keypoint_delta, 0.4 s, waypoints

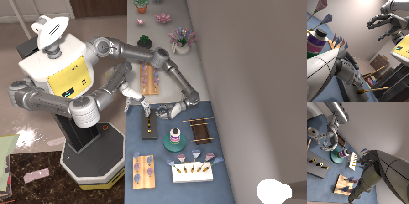R -122 1119 791, -5 89 -45, 98 -5 -21, 104, tips 9 -10 133, 25 112 135, 7 113 135, -11 113 131. L -17 1284 913, -94 24 25, 27 9 96, 4, tips 17 -36 122, 18 -66 124, 7 -47 80, -11 -44 71. Base. Camera 1397, -2 79 61, 100 3 0

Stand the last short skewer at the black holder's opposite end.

R500500500 L549465486537585481543591489t500500500i500500500m500500500r500500499 B500500500
